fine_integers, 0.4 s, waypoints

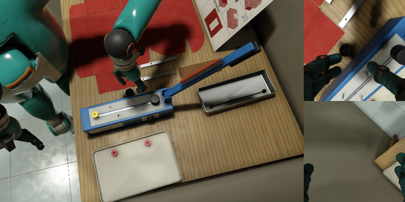R 391 -91 284, 20 -43 -88, -27 84 -48, 126, tips 0 -75 146, 12 74 147, -12 74 147. L 323 279 116, 2 0 -100, 97 26 2, 39, tips 0 29 145, 12 -27 146, -12 -28 146. Base. Camera 643 172 829, -30 17 -94, 58 81 -5
39128,-9073,28375,-4810,28803,-7174,12610,0,-7491,14558,1151,7364,14673,-1151,7364,14673,32254,27942,11622,19020,24831,132,3945,0,2881,14530,1151,-2748,14632,-1152,-2801,14617,0,0,0

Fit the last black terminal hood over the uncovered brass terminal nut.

39135,-9073,28365,-4810,28799,-7172,12610,0,-7487,14560,1152,7361,14675,-1151,7361,14675,30307,27094,8693,15355,27264,42,3949,0,2804,14461,1152,-2740,14625,-1151,-2815,14612,-9,3,3
